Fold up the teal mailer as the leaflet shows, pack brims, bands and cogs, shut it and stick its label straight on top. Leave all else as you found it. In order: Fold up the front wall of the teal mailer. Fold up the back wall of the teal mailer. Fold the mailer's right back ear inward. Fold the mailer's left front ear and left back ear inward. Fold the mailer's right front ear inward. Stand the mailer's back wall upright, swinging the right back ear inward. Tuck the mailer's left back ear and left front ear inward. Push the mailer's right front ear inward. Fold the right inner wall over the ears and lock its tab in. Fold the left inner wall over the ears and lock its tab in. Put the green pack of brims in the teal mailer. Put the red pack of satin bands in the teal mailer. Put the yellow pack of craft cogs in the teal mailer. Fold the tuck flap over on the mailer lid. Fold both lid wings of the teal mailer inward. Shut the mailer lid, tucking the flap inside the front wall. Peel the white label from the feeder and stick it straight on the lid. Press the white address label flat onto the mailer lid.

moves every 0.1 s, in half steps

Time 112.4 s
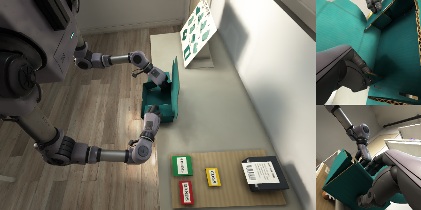C557 R483676348534565568500428569061t515509625i524587626m505583625r489540566l473538559e394642295 L493682397537593509438517576000t513459623i521450625m505455562r488457556l472460551e383643424

Rt501509499i500498499m500496499r500500498l500500498 L496512498494498499500
Rr500500497
Ri500498500l500500498 Lt512468483i498535478
Rm500499500r500501498
Rt500506500l500501498
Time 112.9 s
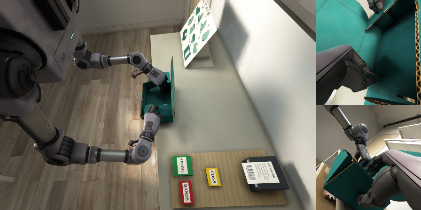C557 R482677348534565567500428570057t515511624i524586625m505580625r489540563l473538557e394642295 L493683397538592507437520575000t513459624i521450625m505455562r488457556l472460551e382643424

R499502502496500500500
R499504502491500500500
R499504502487500499500t500508500i500497500m500497500l500500501
R499506502485500500500i500496500m500496500
R499506502480500500500
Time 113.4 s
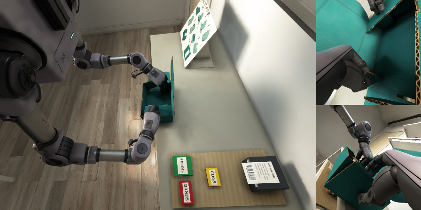C557 R482677348535570562500434575053t515514624i524585625m505580625r489541562l473538557e393642294 L493683397538592507437520575000t513459624i521450625m505455562r488457556l472460551e382643424

R498506504476500500500t500506500i500496500m500495500
R497506505469500501500
R497508507460500501500t500504499m500497500
R494512513445500501500
R492514518429500501500t501506499i500496499m500495499
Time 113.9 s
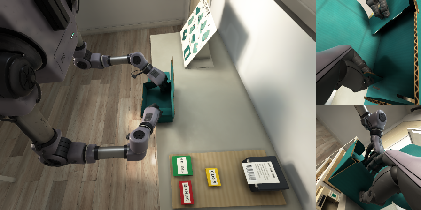C557 R482679349535586537500460592047t515519624i524582625m505578625r489541562l473538557e392642294 L493683397538592507437520575000t513459624i521450625m505455562r488457556l472460551e382643424

R492516516422500502500i500496500 L498508499
R492520512426500503500
R492524503447500504500
hold
Rm500498502
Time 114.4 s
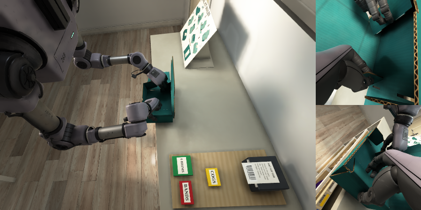C557 R482678351536593496500504600047t516516624i524580625m505575623r489541562l473538557e392643309 L493683397538592507437520575000t514459624i521450625m505455562r488457556l472460551e382643424

hold
Lt511472486i498530482
R492528490500500504500 L498504499t505488496i499514494
R491522487512500503500 L500498500t500501500i500499500
R491518485521500503500 L502488501
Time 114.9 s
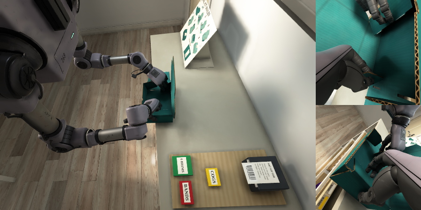C557 R482678351536593502501497600047t515517624i524581625m505576624r489541562l473538557e392643305 L493682397537592507437520575000t513460624i521449626m505455562r488457556l472460551e383643424

R492514488522500504500 L505476504t500501500
R492508490525498503500 L502460510i500501500
R493504492523498502500 L499446513t500501499i500498500
R495502496517500501500 L492450514497506505500t501505500i501493500m500501502r500501502l500501502
L490464513496514514500t502510500i501487501m500501507r500502506l500501504
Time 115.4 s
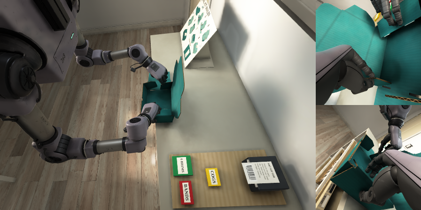C557 R481679349535591522501476597044t514520624i524581626m505577625r489541562l473538557e391642296 L493672399536593506438519576000t513464624i521447626m505455563r488457556l472460551e385643430

Ri500496499m500495499 L492480512492520518500t502513500i501487499m500502507r500503507l501502505
Rt501506500 L492492507490526522500t501510500i501490499m500501507r500502506l500501505
R498504499i500497500 L492500507489528524500t500504500m500500505r500501504l500501504
Rt501506499i500498500 L493500506489528524500t500500501i500498500m500499504r500500503l500500503
L493500506489526524500t500498500
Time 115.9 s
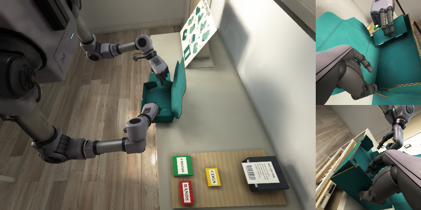C557 R481679349535591522501476597042t515520624i523580625m505575625r489541562l473538557e391642296 L490670401518598492452516587016t515476624i522433625m505457573r489460565l473462558e396642440

L493500506489528524500t500498500
L494502508489528524500t500499500
L493502506491528524500
L493502506490528526500
L494500504489526524500
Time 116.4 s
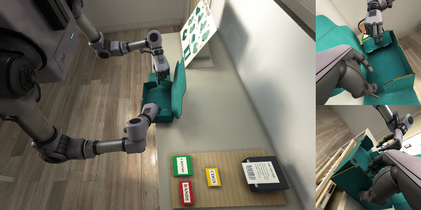C557 R481679349535591522501476597042t515520624i523580625m505576625r489541562l473538557e391642296 L487670402493598481472516595015t515474624i522433626m505456574r489460566l473462559e410641442

L493502506489526524500
L494502504489528524500
L494502504491528524500
L494502504491528524500
L494516504492520518500
